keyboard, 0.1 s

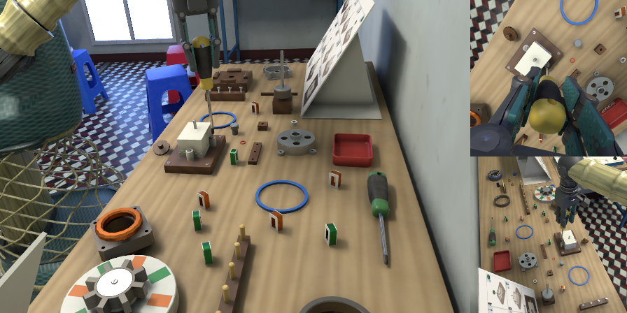R -80 211 742, 2 100 0, 98 -1 20, 30. Camera 423, -4 51 86, 100 8 0

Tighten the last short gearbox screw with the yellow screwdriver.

> a1 q12 x9
